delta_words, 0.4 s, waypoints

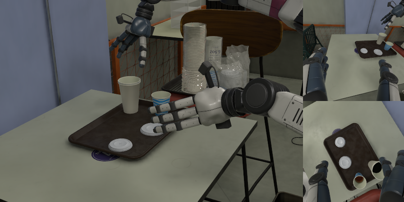R -86 382 1337, -33 91 -23, -58 0 82, 126, tips 0 -76 145, 23 102 129, 0 74 147, -23 102 129. L 51 368 847, -69 35 63, 67 0 74, 126, tips 0 76 145, 23 -74 147, 0 -74 147, -23 -74 147. Camera 648, -1 38 93, 100 3 0

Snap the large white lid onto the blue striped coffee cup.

Rt500500500i500499501m500499500r500499501 L right 0 close 19t500475507i500515506m500516506r500516506
